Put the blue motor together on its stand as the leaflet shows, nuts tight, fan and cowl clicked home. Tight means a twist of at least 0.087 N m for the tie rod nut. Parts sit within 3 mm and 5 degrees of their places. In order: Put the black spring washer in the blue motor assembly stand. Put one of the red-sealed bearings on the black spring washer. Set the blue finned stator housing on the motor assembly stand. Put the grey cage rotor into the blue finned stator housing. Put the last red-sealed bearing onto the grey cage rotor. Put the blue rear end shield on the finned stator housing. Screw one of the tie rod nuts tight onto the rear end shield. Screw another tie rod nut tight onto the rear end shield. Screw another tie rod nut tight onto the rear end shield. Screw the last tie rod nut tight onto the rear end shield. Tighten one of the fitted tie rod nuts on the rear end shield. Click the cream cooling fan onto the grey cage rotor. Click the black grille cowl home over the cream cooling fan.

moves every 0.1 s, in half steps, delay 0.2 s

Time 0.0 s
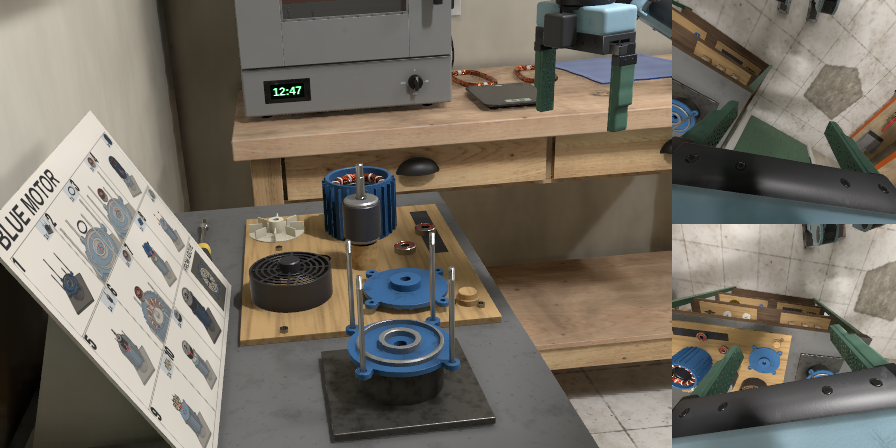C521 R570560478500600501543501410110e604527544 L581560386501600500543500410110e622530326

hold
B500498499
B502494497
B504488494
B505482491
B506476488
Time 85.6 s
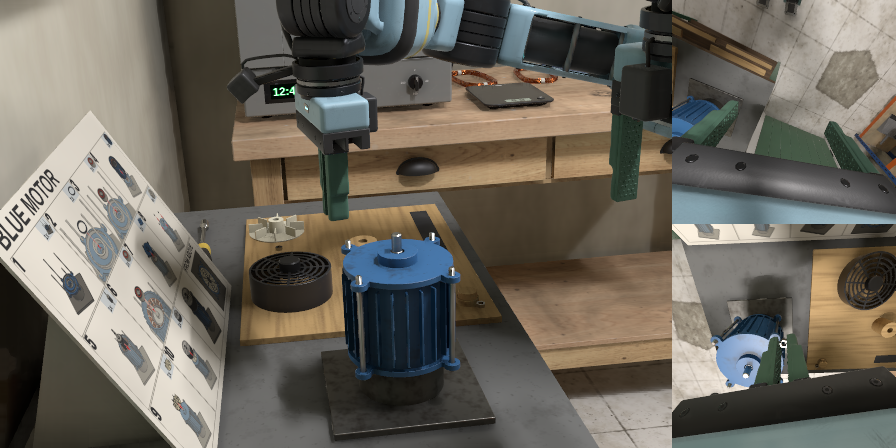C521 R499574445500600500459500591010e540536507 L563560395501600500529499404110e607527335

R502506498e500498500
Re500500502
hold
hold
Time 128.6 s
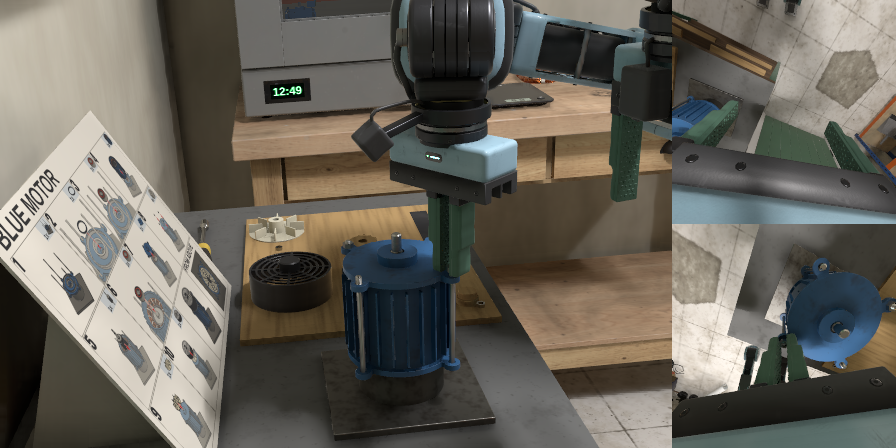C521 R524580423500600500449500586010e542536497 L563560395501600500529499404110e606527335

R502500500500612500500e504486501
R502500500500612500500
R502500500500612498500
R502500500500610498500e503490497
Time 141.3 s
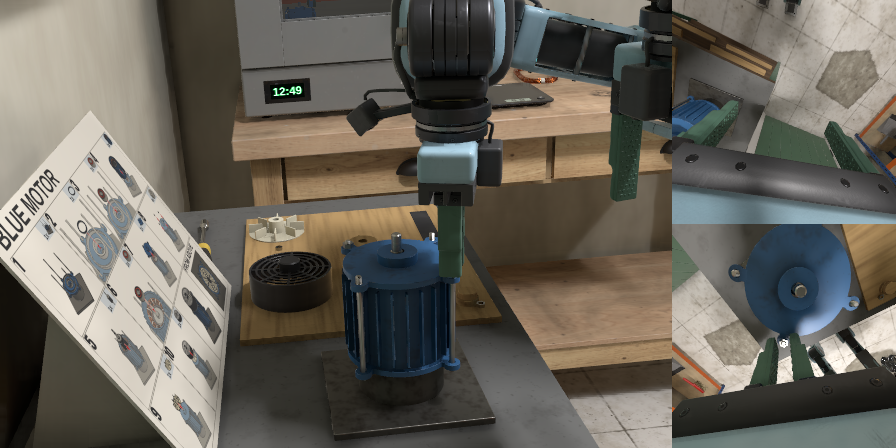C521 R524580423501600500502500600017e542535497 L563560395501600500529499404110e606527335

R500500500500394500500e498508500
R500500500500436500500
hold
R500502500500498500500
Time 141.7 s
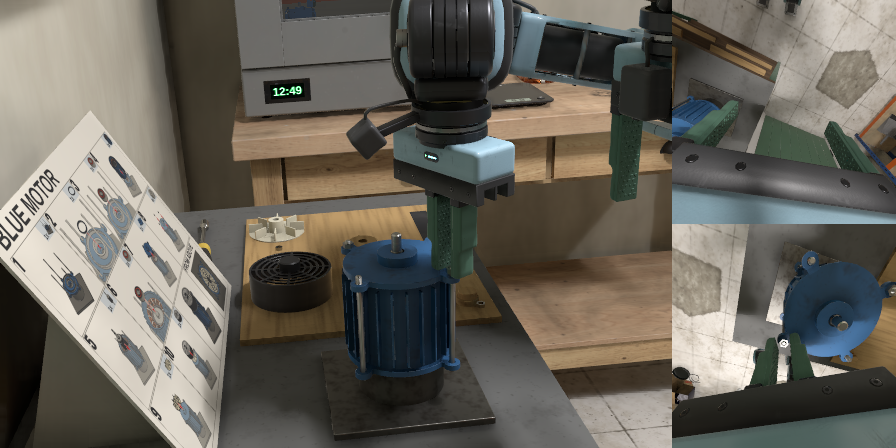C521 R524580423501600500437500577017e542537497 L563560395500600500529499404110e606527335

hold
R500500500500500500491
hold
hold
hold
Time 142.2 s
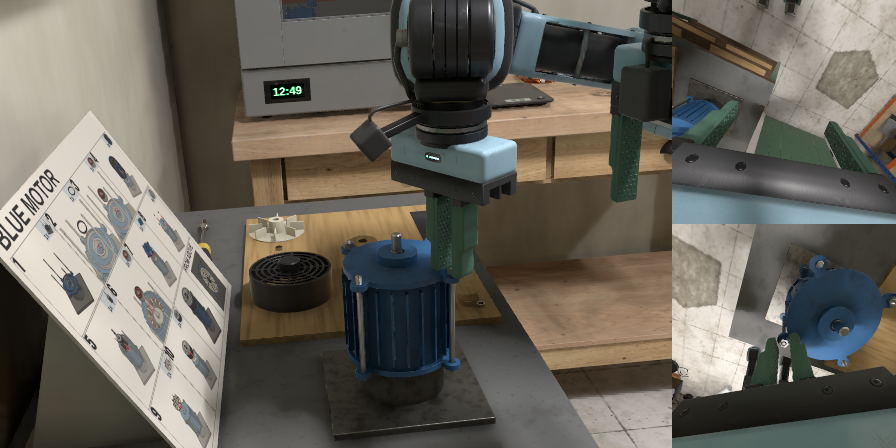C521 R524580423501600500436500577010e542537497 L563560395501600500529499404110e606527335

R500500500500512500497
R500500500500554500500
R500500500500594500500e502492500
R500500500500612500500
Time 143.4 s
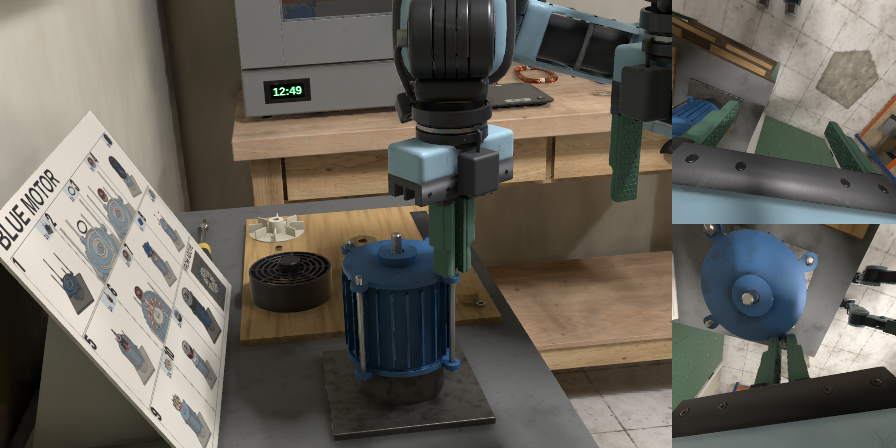C521 R524581423501600500593500536010e544531497 L563560395501600500529499404110e606527335

R500500502500616500500e506482499
R500500502500616500500
R500500502500618500500
R500500502500618500500e508482498
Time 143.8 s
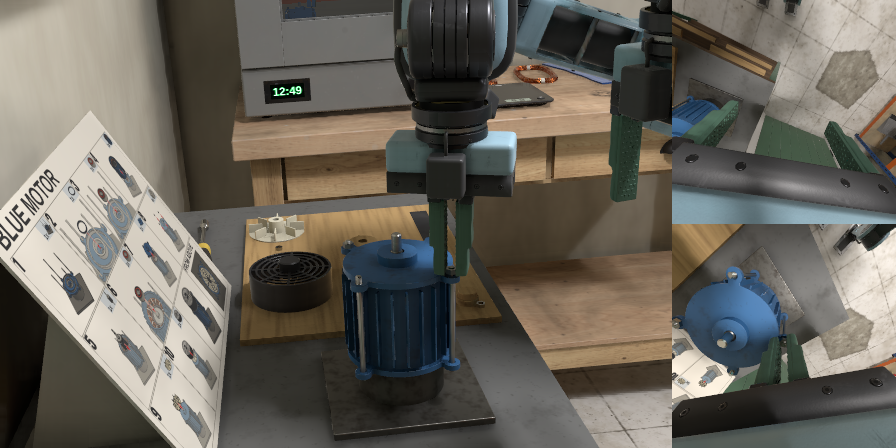C521 R524581423500600500588500452010e545528497 L563560395501600500529499404110e606527335

R500498502500616500500
R500498500500616500500e511478496
R500498500500616500500
R500498500500616500500e511478496
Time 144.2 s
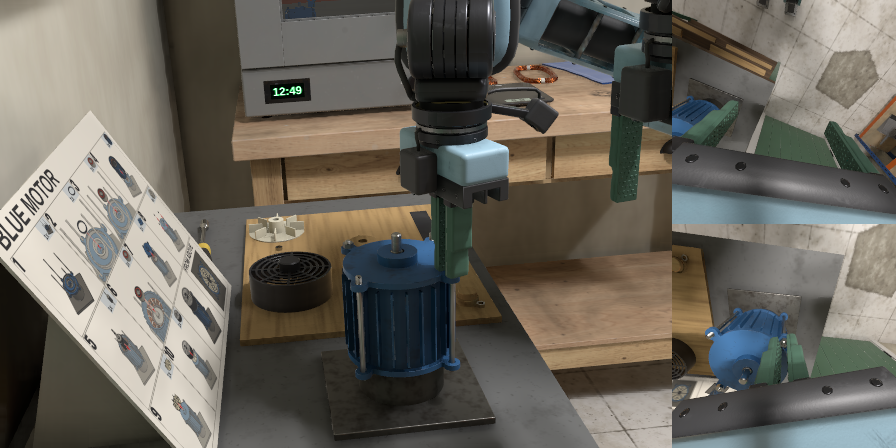C521 R524581423500600500519500402010e546524497 L563560395501600500529499404110e606527335

R500498500500616500500
R500498500500616500500e513478495
R500498500498616500500
R500498500500616502500e517474492
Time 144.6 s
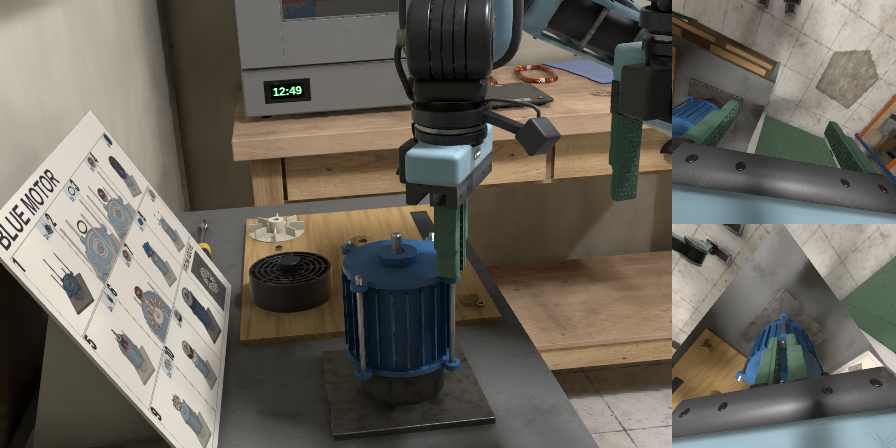C521 R524581423501600500437500422010e549520495 L563560395501600500529499404110e606527335

R500498500500606500500
R500498500500564500500
hold
hold
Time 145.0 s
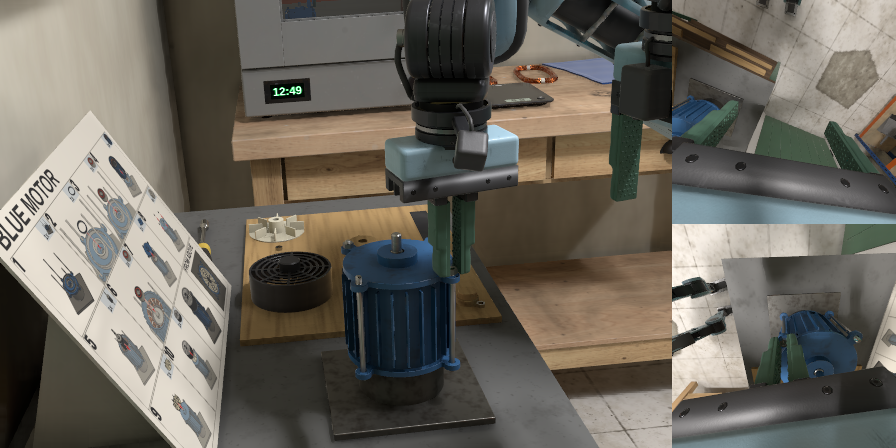C521 R524581423501600500402501482010e551516494 L563560395501600500529499404110e606527335

R500498500500500502507
hold
hold
hold
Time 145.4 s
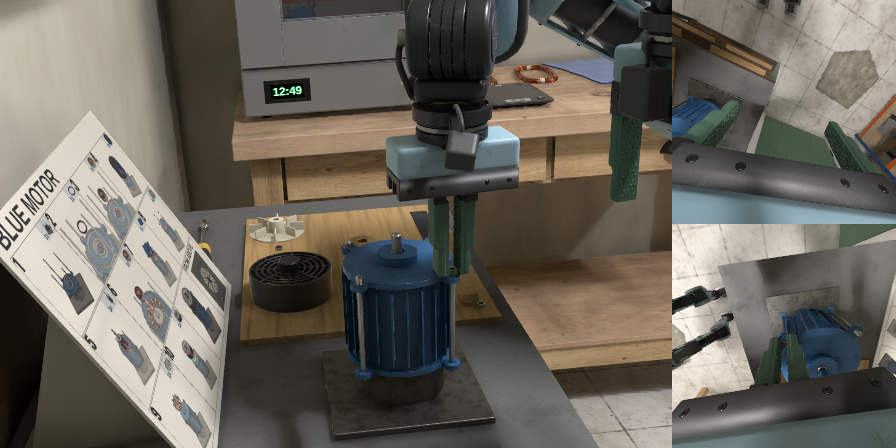C521 R524581423500600500401500483010e551516494 L563560395501600500529499404110e606527335

hold
R500502500500470500500
R500502500500422498500e491514506
R500500500500392498500
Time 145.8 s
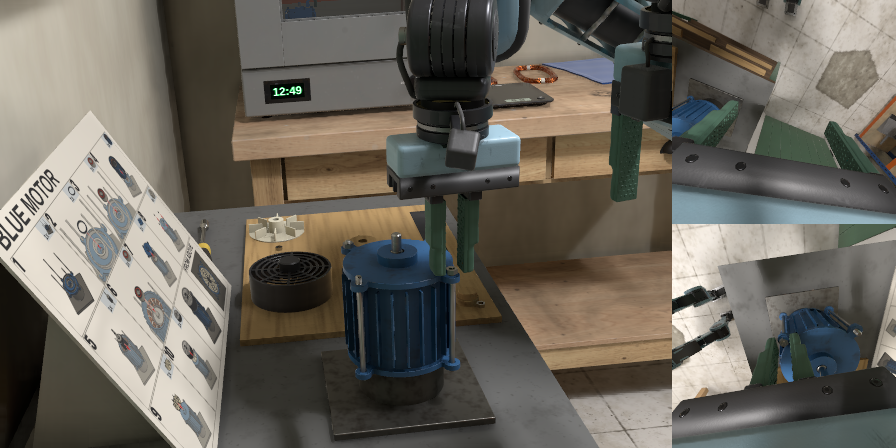C521 R524580423500600500403500475017e551516494 L563560395501600500529499404110e606527335

R500500500500386500500
R500500500500384500500e489518504
R500502500502384500500
R500500500500384502500
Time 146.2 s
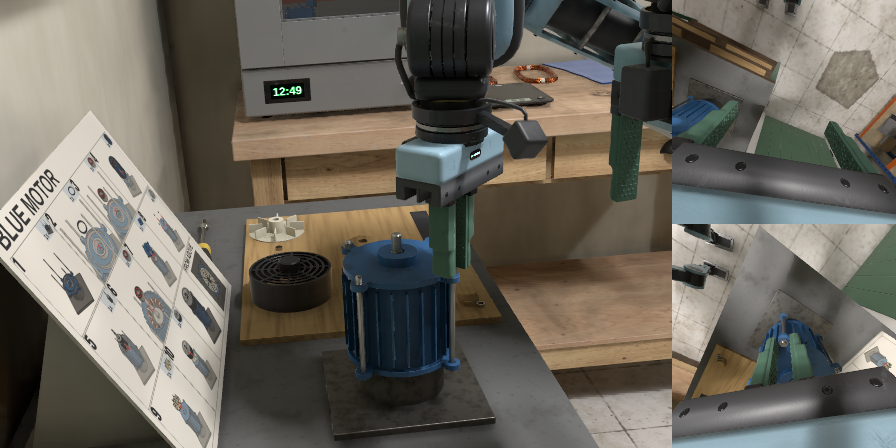C521 R524581423501600500454500411017e548521496 L563560395501600500529499404110e606527335

R500502500500384500500e489522504
R500500500502384500500
R500500500502384500500e494516499
R500500500500384500500
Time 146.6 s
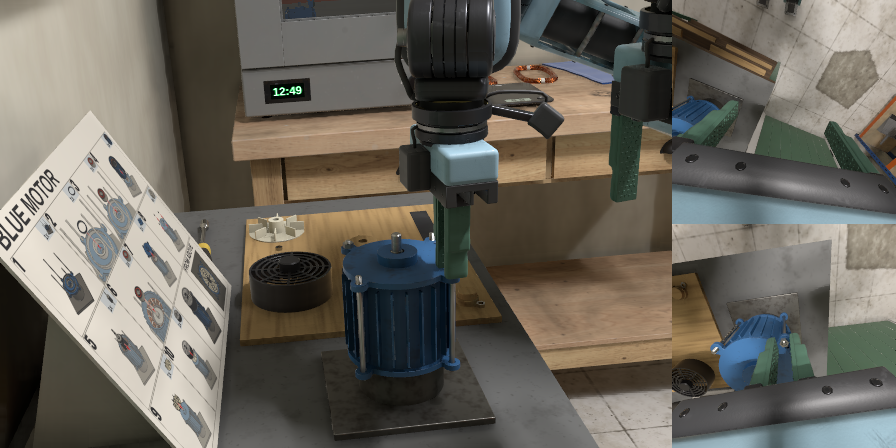C521 R524581423500600500538500408017e546525497 L563560395501600500529499404110e606527335

R500500500500382500500
R500500500500382500500e494514501
R500500500500384500500
R500500500500384500500
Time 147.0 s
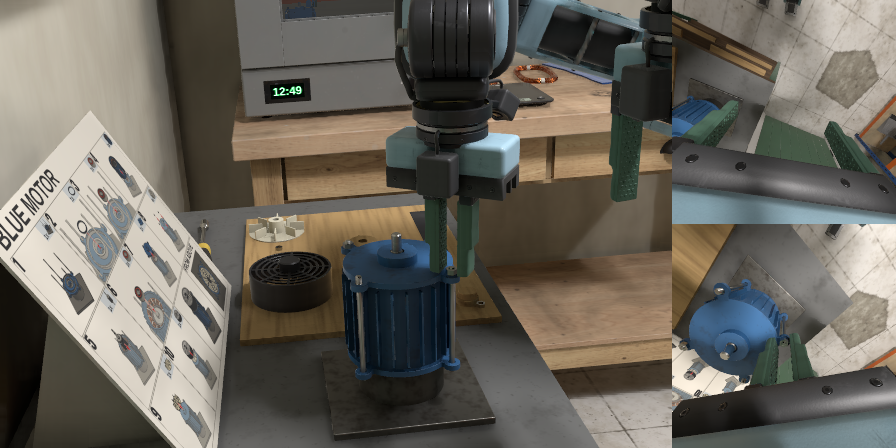C521 R524581423501600499595499470017e544529497 L563560395501600500529499404110e606527335

R500502500502384500500e496516499
R500500500500384502500
R502500500500384500500e496512499
R500500500500384500500
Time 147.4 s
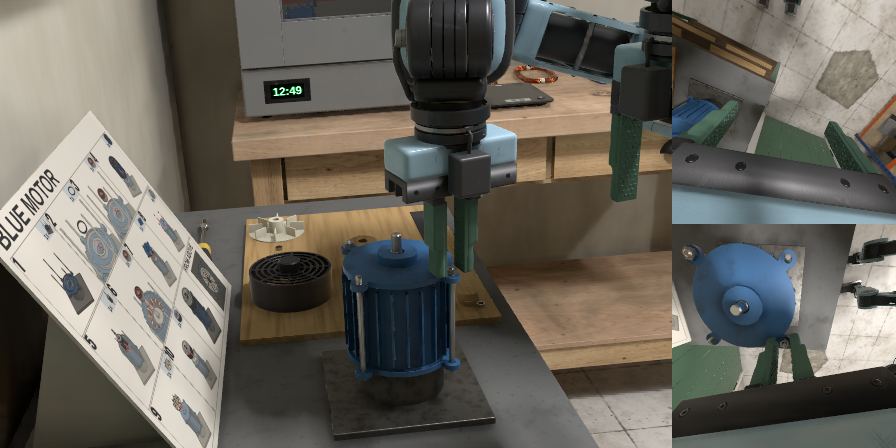C521 R524580423500600500584500554017e543533497 L563560395501600500529499404110e606527335

R500500498500384500500e498510500
R500502500502384502500
R500500500500384502500e498508498
R500500500500382500500
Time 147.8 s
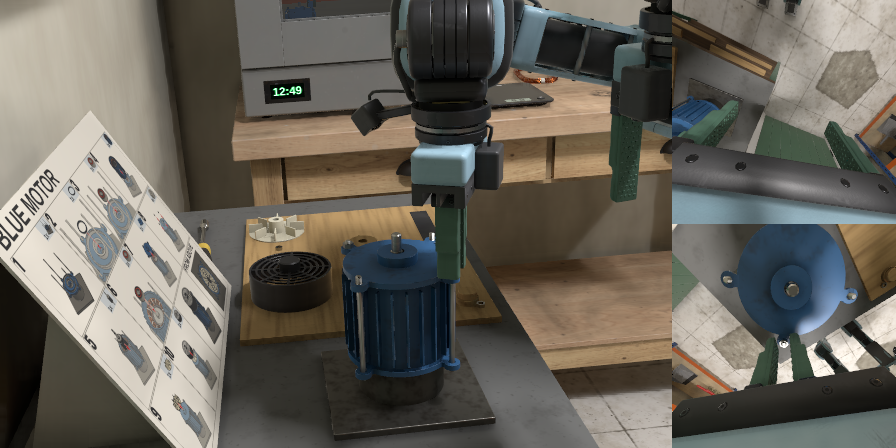C521 R524581423500600500513500599017e542535497 L563560395501600500529499404110e606527335

R500500500500384500500
R502500500500414500500e498508498
R500500500500460500500
hold
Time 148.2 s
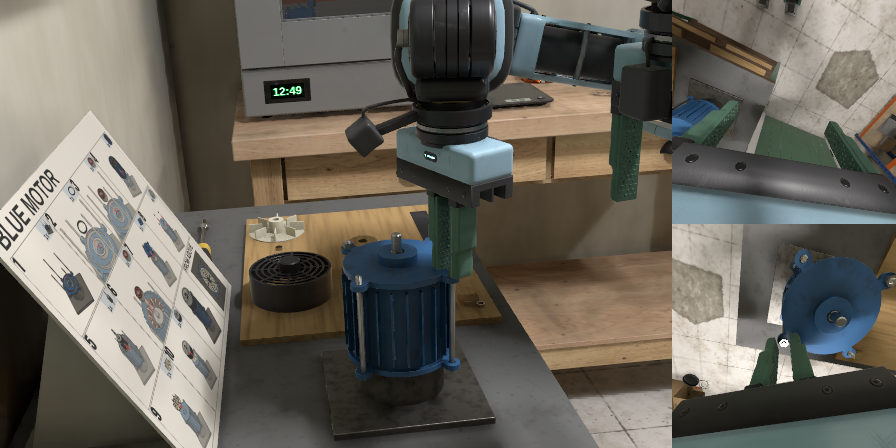C521 R524581423500600500439500579017e542538497 L563560395501600500529499404110e606527335

hold
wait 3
R500502500
hold
hold
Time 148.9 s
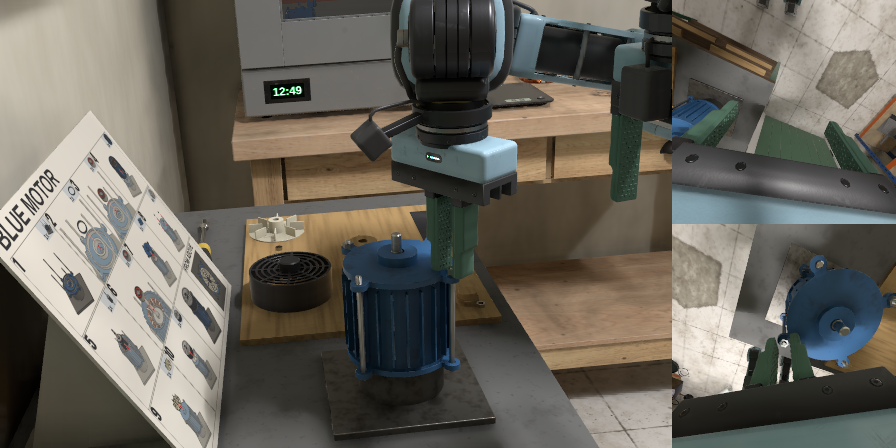C521 R524581423500600500436500577017e542538497 L563560395501600500529499404110e606527335

R500500500500500500491
hold
hold
hold
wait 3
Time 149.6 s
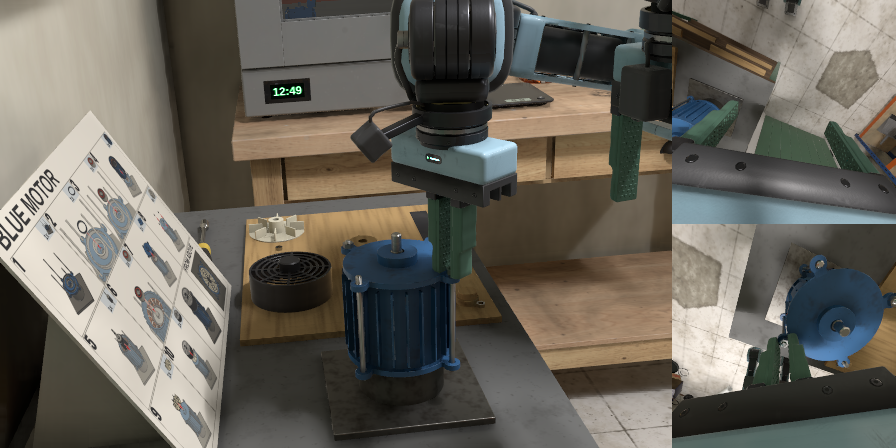C521 R524581423500600500436500577010e542538497 L563560395501600500529499404110e606527335

R500500500500530500500
R500500500500576500497e502492498
R500500500500606500500
R500500500500616500500e504484501
